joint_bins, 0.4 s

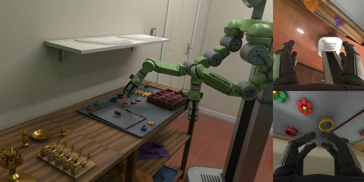R joints -20 47 5 47 147 82 84, 763 5 82, 51 2 -86, -6 100 -1, 14, tips 18 -15 147, 18 14 146, -18 15 146, -18 -14 146. L joints 4 -55 89 78 121 146 -152, 364 218 85, 0 0 -100, 0 -100 0, 126, tips 18 74 147, 18 -74 147, -18 -74 147, -18 74 147. Torso joints 708. Base. Camera 688 1586 657, 1 -95 -33, -99 -4 11

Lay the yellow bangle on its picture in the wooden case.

129 140 120 115 134 112 132 29 128 128 128 128 128 128 128 128 128 128 128 128 128 128 128 128 128 128 128 255 128 128 128 128 128 128 128 128 128 128 128 128 128 128 128 128
